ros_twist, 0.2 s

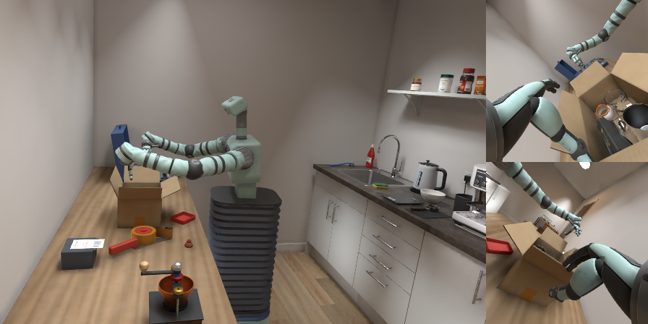R 561 -139 245, -9 49 -87, 11 87 48, 42, tips 13 9 105, 17 65 106, 4 63 105. L 591 279 287, -1 -40 -92, -26 89 -38, 81, tips 12 31 89, 18 -111 89, 3 -111 91. Base. Camera 326 1935 733, -16 -96 -21, -99 14 9

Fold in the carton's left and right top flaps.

right_twist: {linear: {x: 0.026, y: 0.099, z: -0.015}, angular: {x: 0.46, y: -0.33, z: 0.45}}
right_gripper: {position: 0.034}
right_thumb: {thumb_x: 0.000, thumb_y: 0.014, thumb_z: 0.000}
right_index: {index_x: 0.000, index_y: -0.017, index_z: 0.000}
right_middle: {middle_x: 0.000, middle_y: -0.016, middle_z: 0.000}
left_twist: {linear: {x: -0.039, y: 0.077, z: -0.013}, angular: {x: -0.51, y: -0.39, z: -0.31}}
left_gripper: {position: 0.081}
left_thumb: {thumb_x: 0.000, thumb_y: 0.000, thumb_z: 0.000}
left_index: {index_x: 0.000, index_y: 0.000, index_z: 0.000}
left_middle: {middle_x: 0.000, middle_y: 0.000, middle_z: 0.000}
cmd_vel: {linear: {x: 0.000, y: 0.000}, angular: {z: 0.00}}
